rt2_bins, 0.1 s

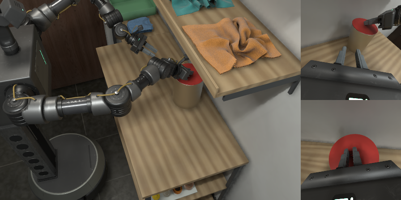R 834 -70 221, 72 33 -61, 42 -91 0, 13. L 686 103 229, 75 -46 -47, -52 -85 0, 29. Camera 431 -978 1207, 13 61 -78, 97 -22 -1

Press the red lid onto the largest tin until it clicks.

0 128 128 126 128 130 128 255 128 128 128 128 128 128 188
